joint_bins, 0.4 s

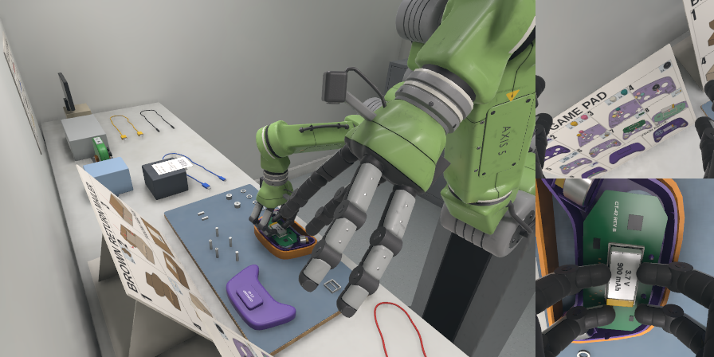R joints -14 -19 69 46 41 -119 27, 475 -98 44, 0 0 -100, 89 46 0, 18, tips 18 -17 131, 18 17 131, -18 15 130, -18 -16 130. L joints 23 6 58 93 119 159 169, 554 361 401, 64 12 -76, -16 -94 -29, 126, tips 18 74 147, 18 -74 147, -18 -74 147, -18 74 147. Torso joints 767. Base. Camera 654 596 622, -19 -84 -51, -98 22 0

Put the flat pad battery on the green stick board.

128 128 128 128 128 128 128 47 128 124 128 128 131 128 128 130 128 128 126 128 128 128 128 128 128 128 128 255 128 128 128 128 128 128 128 128 128 128 128 128 128 128 128 128
